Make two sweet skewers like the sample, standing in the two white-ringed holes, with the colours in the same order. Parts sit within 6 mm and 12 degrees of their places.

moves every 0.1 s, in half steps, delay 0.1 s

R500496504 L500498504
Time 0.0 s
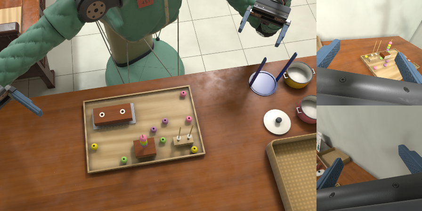C567 R427642292583507444446486417110e326742366 L574691387455507411411498545110e630797487

hold
L498496502
L496494500
L492492498500502500500
L490490494e503490486
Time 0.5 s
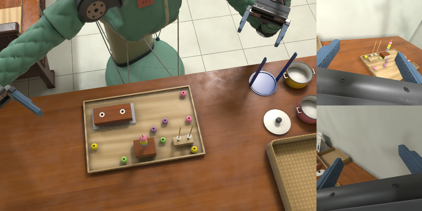C567 R427642292583507444446486417110e326742366 L573690387455507411411498545110e630796485

L486488493500504502500e507486484
L482484493500504502500e507484480
L478482491500506502500e507482474
L476482489502506500500e509478472
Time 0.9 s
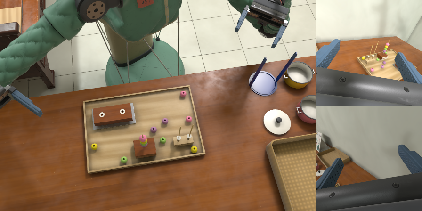C567 R427642292583507444446486417110e326742366 L569688385452507412412497547110e632794483

L471480487502506500500e511474468
L467478487502506502500e511470466
L465478485502506502500e511468466
L461476486502508500500e512464461
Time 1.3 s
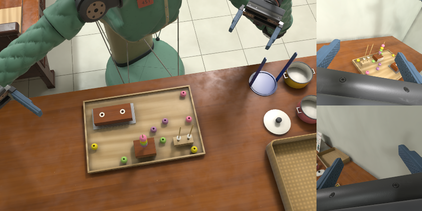C567 R427642292583507444446486417110e326742366 L563685381448508415414496551110e634788477

L457474486502508500500e512460459
L455474484504508500500e512456457
L453474482504508500500e512452457
L451476484504508500500e512450459
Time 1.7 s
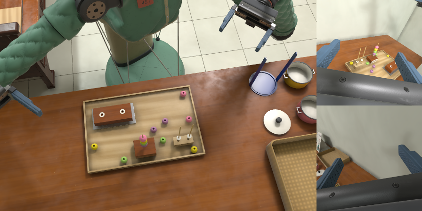C567 R427642292583507444446486417110e326742366 L554680377444511418417494556110e637779469

L447478484504506500500e512446459
L445476484506506498500e512440455
L445478484506508498500e510438458
L445480484506508498500e510436462
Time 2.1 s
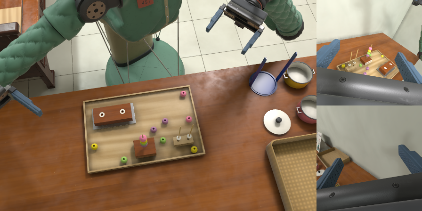C567 R427642292583507444446486417110e326742366 L541675372439515422421493561110e641763458

L443482484508506498500e510432462
L441482484508504496500e508426460
L441486484508504496500e506426462
L443488484508504496500e507426466
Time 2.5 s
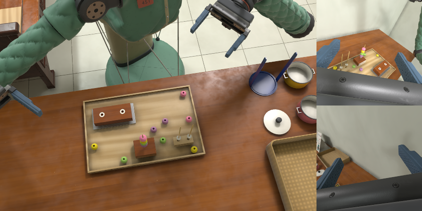C567 R427642292583507444446486417110e326742366 L528672368437521425423491563110e643747450

L445490486508504496500e503420468
L447492486510502494500e503418470
L449496486510502494500e501420472
L451498486510500494500e499420474
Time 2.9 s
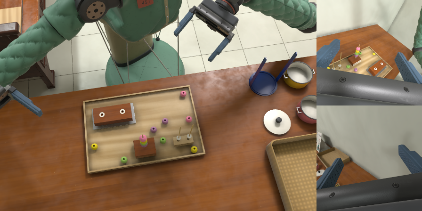C567 R427642292583507444446486417110e326741366 L516671364436528428424490564110e644729444

L455500486508498494500e497420478
L459502486508498492500e495414482
L463508484510496492500e495414484
L471520481512492492500e492414488
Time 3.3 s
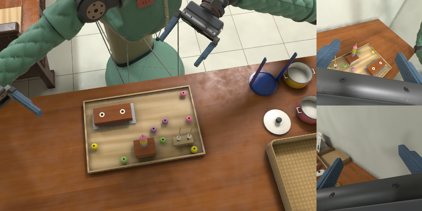C567 R427642292583507444446486417110e326741366 L508672360439535429422490562110e644716441

L479532477514488491500e492418492
L489536474514484491500e490420494
L495536474512484492500e488428495
L501534476510484492500e488430499
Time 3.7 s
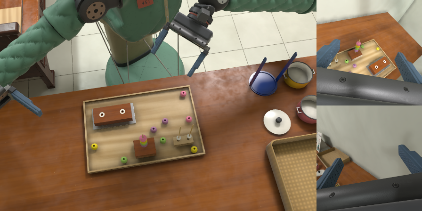C567 R427642292583507444446486417110e326741366 L504680354449547428415489552110e642693440

L507534476510482492500e484428499
L513530477510482492500e486430503
L517528479508482492500e484434503
L521526479506482492500e484436505
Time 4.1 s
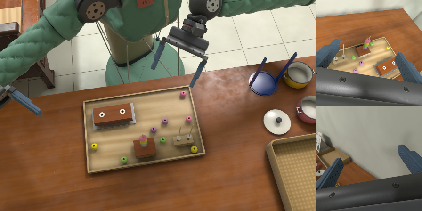C567 R427642292583507444446486417110e326741366 L506688348462554425409492540110e640678441

L523522481506482492500e484440505
L525518483504484494500e484448505
L527516483504484494500e486452507
L529514485502484496500e484454507
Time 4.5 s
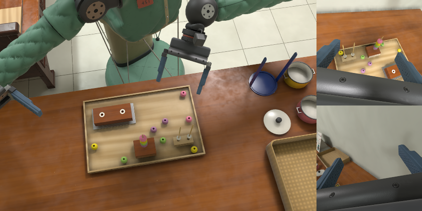C567 R427642292583507444446486417110e326741366 L512693343474558423404495528110e637666444

L529512487502484496500e484458505
L528508489502486496500e488464505
L526508491502488496500e486468503
L526506493500488496500e486470503
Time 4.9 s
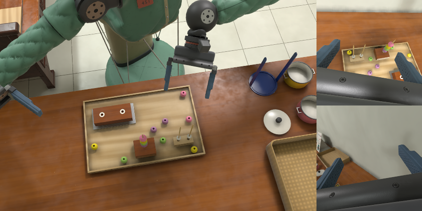C567 R427642292583507444446486417110e326741366 L517695340483560422402497519110e636659446

L524502493500490496500e490476502
L520500495500492498500e490482500
L516500497500494498500e490486498
L512498497500494498500e492488496
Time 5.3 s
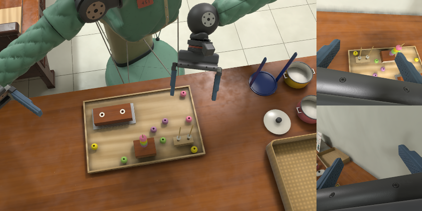C567 R427642292583507444446486417110e326741366 L521696338490560421401499512110e634652448

L510500500e494494494
hold
hold
hold
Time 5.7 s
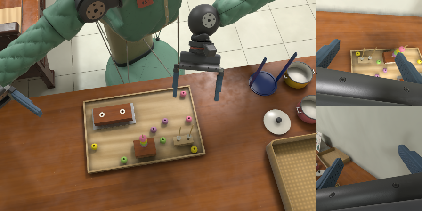C567 R427642292583507444446486417110e326741366 L523697338492560421401500510110e633650449

L500496502
hold
L500494504
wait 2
L500496504
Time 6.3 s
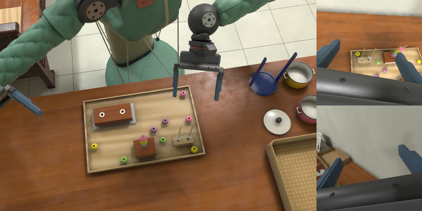C567 R427642292583507444446486417110e326741366 L523696338492560421401500510110e633650449

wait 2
L502514502500500500460
L502536500500500500460
L500566498502500500460e499536470
L500586496502500500460e496546462
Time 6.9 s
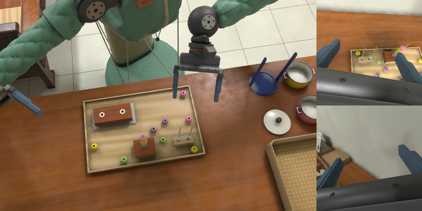C567 R426642292583507444446486417110e326741366 L523700338492560421401500510104e634652448

L500598494502500500460e500556460
L500606494502500500460e500566456
L500608496504500500500e498570456
L500602494e496570458
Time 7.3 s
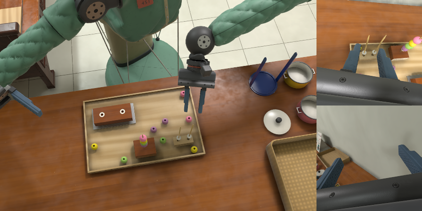C567 R427642292583507444446486417110e326741366 L523724336492562422401500510027e635666439

L500584490502498500500e494560462
L499566486e491548466
L497542472502500500500
L496522460
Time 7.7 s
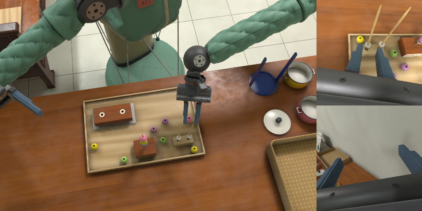C567 R427642292583507444446486417110e326741366 L523740333493563423400500509027e634675435

L496508456
L496504464
L499500478
hold
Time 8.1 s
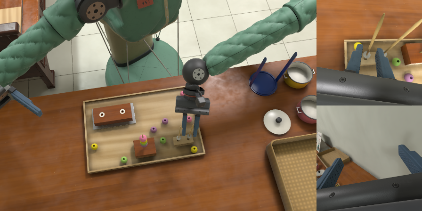C567 R427642292583507444446486417110e326741366 L522744323492564424400500510027e631678429

hold
hold
L500498504500500500474
hold
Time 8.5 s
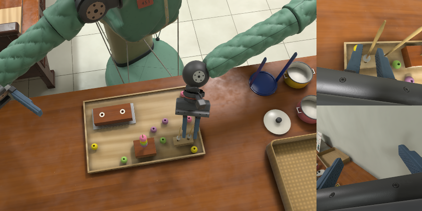C567 R427642292583507444446486417110e326741366 L522744323492564424400500510027e631679429

hold
L500496502
L500494502e492494492
L500478502
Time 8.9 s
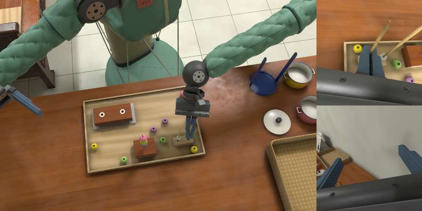C567 R427642292583507444446486417110e326741366 L522744323492564424400500510003e631679429

L500456502
L500428504e492460508
L500404504e491442514
L494390508e487434517
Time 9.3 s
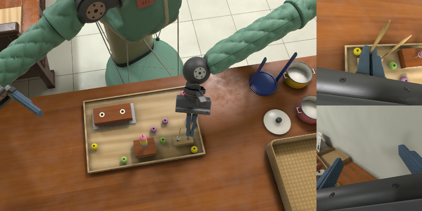C567 R427642292583507444446486417110e326741366 L522733323492564424400500510003e630669432

L489390512500502500500e487438517
L479406519500504500500e485448513
L471426525500506500500e484460507
L459460532498508500500e484480495
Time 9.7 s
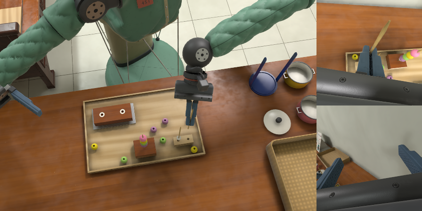C567 R426642292583507444446486417110e326741366 L519714325491564424401500511003e628658436

L452490538498510500500e485496485
L440526547500512500500e483514471
L430548549500512500500e476524457
L414556546500512500500e464528441
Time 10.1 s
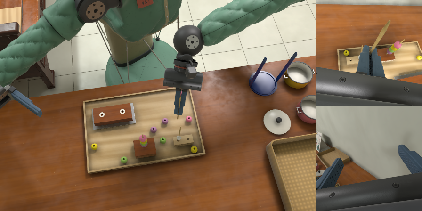C567 R427642292583507444446486417110e326741366 L509711333486564424402500518003e626655435

L406550538500512500500e451526434
L397542532500512500500e439524429
L395534528500510500500e433520429
L393528525500508500500e423520425
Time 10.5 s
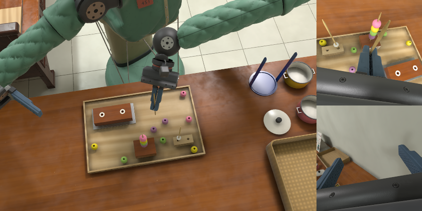C567 R426642292583507444446486417110e326741366 L486724341479564426404500527003e612660419

L395524518500508500500e419518429
L393520515498508500500e413516432
L391518515498508500500e409516436
L394514512500508502500e409516442
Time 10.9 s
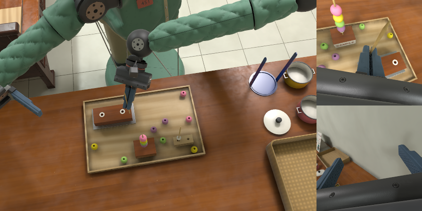C567 R427642292583507444446486417110e326741366 L463730345475564427405501533003e594662405

L402512510500506502500e414516450
L424508507500504500500
L446506506500504500500
L474500505
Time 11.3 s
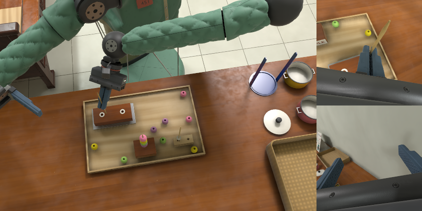C567 R426642292583507444446486417110e326741366 L444733346473564428407501536003e580664397

hold
L500496504
hold
L500498502
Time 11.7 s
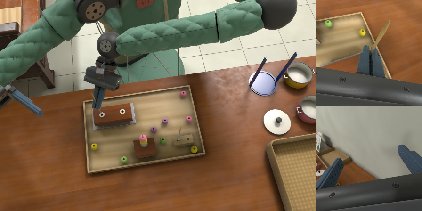C567 R427642292583507444446486417110e326741366 L442733346472564429407500537003e579665396

L500506500
L502512498502500500500
L502516500
L502518502e492512492
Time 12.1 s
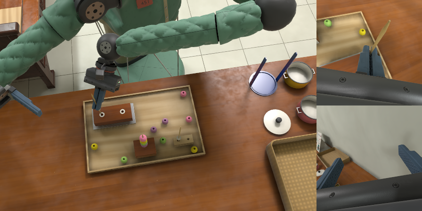C567 R426642292583507444446486417110e326741366 L442735346472565429407500537003e579667396

L500520504
L500520504
L500522502
L500520502
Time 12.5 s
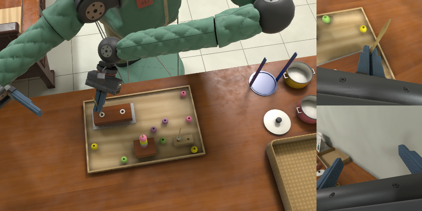C567 R427642292583507444446486417110e326741366 L442740346472565429407500537003e578669394

L500512502
hold
L500498504
hold
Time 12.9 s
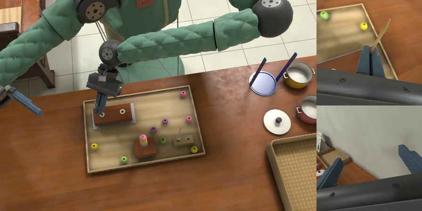C567 R427642292583507444446486417110e326741366 L442742346472565429407500537003e578671394

L500498504500500500535
hold
hold
hold
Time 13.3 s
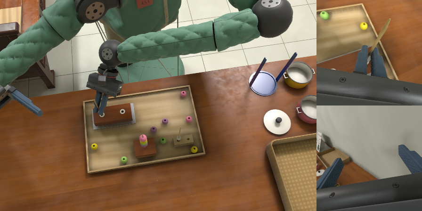C567 R427642292583507444446486417110e326741366 L442743346472565429407500537030e578671394

hold
hold
L502496504
L509496518
